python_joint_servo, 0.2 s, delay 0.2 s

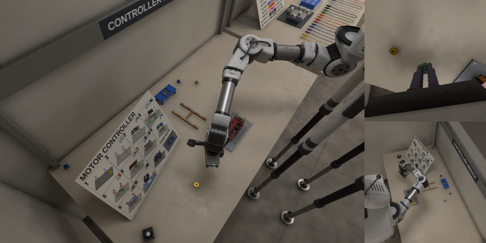R joints -31 96 -109 84 -82 72 74, 430 544 62, 0 1 -100, 64 -77 0, 12. Torso joints 685. Base. Camera 302 909 900, 34 -45 -83, -78 -63 2
arm.servo_j([-0.538, 1.675, -1.897, 1.474, -1.434, 1.255, 1.285])
arm.gripper.move(0.012)
torso.move(0.685)
base.move(0.000, 0.000, 0.000)

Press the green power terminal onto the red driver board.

arm.servo_j([-0.337, 1.806, -1.841, 1.773, -1.386, 1.266, 1.564])
arm.gripper.move(0.000)
